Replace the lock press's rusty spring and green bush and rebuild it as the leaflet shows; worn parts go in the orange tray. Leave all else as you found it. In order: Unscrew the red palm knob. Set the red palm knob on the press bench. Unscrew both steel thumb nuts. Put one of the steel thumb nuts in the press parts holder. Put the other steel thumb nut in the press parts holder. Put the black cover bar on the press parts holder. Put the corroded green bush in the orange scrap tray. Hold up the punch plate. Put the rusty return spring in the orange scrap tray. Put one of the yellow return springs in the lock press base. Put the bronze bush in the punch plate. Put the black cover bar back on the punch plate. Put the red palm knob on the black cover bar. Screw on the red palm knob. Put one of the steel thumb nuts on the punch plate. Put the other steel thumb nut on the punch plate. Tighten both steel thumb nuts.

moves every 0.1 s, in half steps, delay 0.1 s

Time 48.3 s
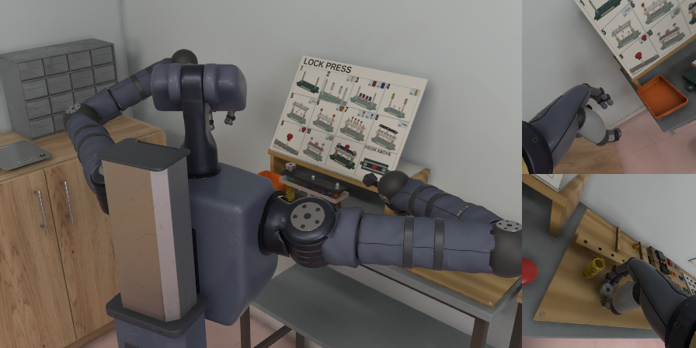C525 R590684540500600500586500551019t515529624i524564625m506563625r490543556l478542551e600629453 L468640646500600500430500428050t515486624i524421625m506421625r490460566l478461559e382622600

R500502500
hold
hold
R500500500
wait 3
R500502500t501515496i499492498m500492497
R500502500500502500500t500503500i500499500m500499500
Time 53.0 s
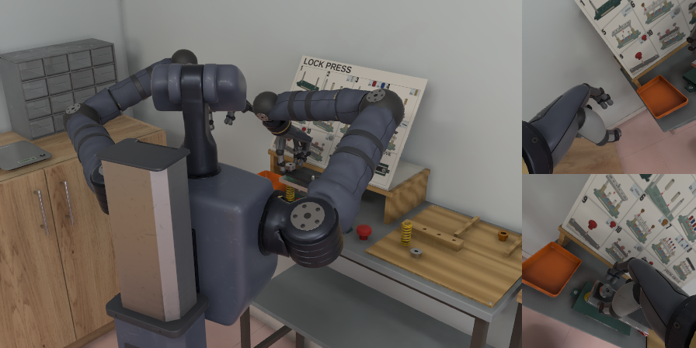C525 R518657607500600500570500572046t515516625i524578626m506577626r490540566l478539560e562597538 L468640646500600500430500429050t515486624i524421625m506421625r490460566l478461559e382622600

Rt500512500i500487500m500487500
Rt500502499i500498499m500498499
Rt500507498i499496499m500496498r500500499l501500499
Rt501516495i499492497m500492496r500500497l501500497
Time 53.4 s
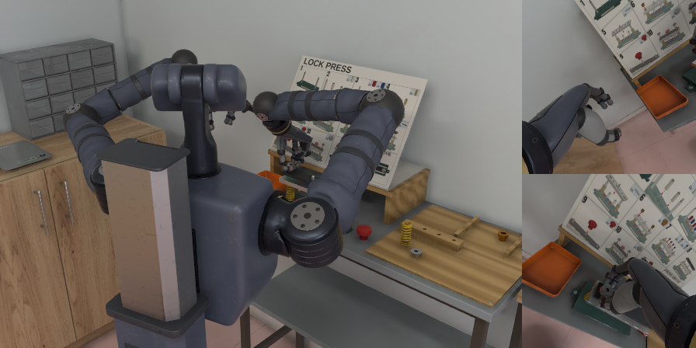C525 R518657607500600500570500572024t515527625i524565626m506566626r490540566l478539560e562597538 L468640646500600500430500428050t515486624i524421625m506421625r490460566l478461559e382622600

Rt502525492i498487497m500488496
Rm500489496r500500497
R502500499500482500500i498489497m500489496r500500497l501501497
R502500499500448500500t503523492i498488496
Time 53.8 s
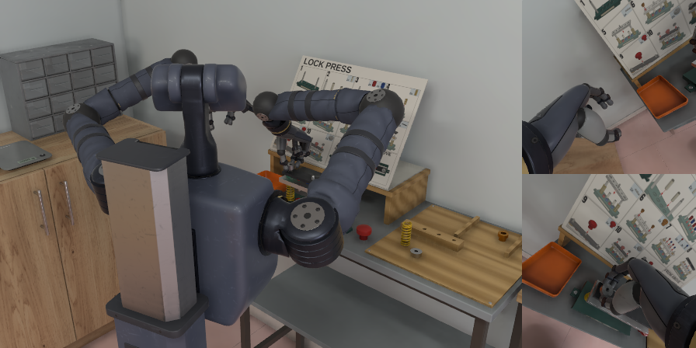C525 R518657607500600500570500572020t515529624i524564625m506564625r490540563l479539557e562597538 L468640646500600500430500428050t515486624i524421625m506421625r490460566l478461559e382622600

R502500499500424500500r500500497
R502500499501418502500i498489496r500501497l500500498
R500494500501436502500
R500484500500468500500r500501497l500500498
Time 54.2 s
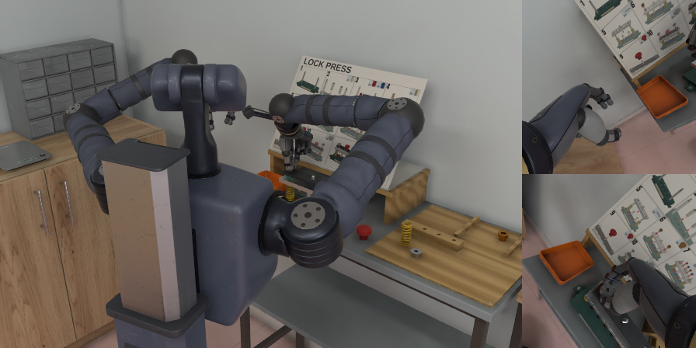C525 R518657607500600500528500596019t515529624i524563625m507564625r490540560l479540554e573601532 L468640646500600500430500429050t515486624i524421625m506421625r490460566l478461559e382622600

R501472498
R507464494500502500500
R518464482501508502500r500501499l500501499
R534472467501512502500
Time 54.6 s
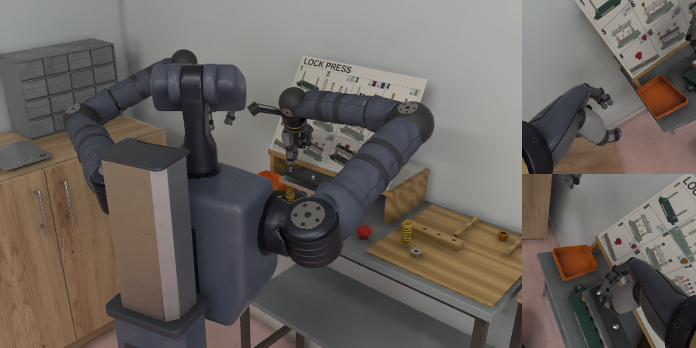C525 R518652607500600500515500599019t515529624i524564625m507564625r490541557l479540552e576601529 L468640646500600500430500428050t515486624i524421625m506421625r490460566l478461559e382622600

R549484453500514500500e532484451
R562494440500518500500r499502499l500501499
R572502433500520500500
R577506430498522501500
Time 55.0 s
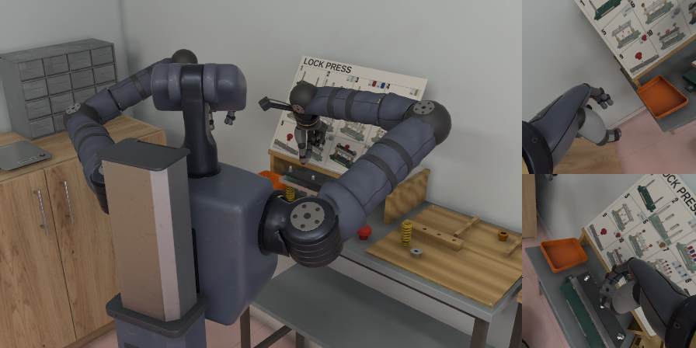C525 R528648597500600501526499597019t515529624i524564625m507564625r490542556l478541551e583598519 L468640646500600500430500429050t515486624i524421625m506421625r490460566l478461559e382622600

R579506427498522499500
R579506427499522498500
R577508428500522500500e537516412
R577512428498522501500
